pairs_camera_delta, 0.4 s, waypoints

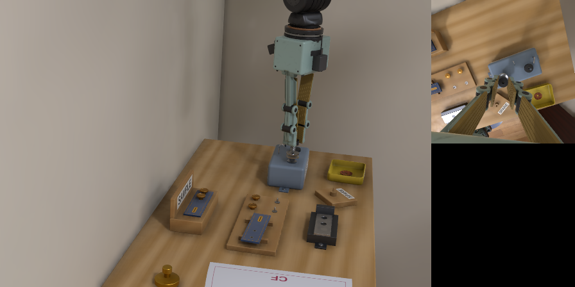R 192 -22 1627, -5 94 34, 64 -23 73, 24. Camera 1507, 5 -94 -34

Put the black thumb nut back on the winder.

position x=+0 y=+0 z=+0 rotation rx=+0.1 ry=-0.5 rz=-0.2 grip=+10
